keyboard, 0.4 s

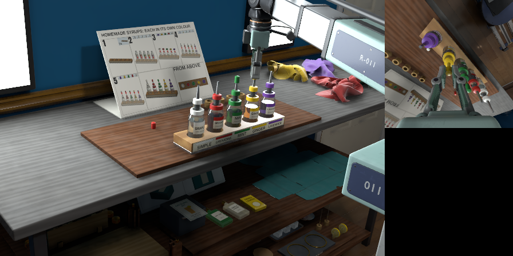R 211 386 1364, 0 100 1, -3 1 -100, 13. Base. Camera 588, 2 39 92, 100 -5 0

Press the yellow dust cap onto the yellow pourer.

> a1 r7 w1 x13
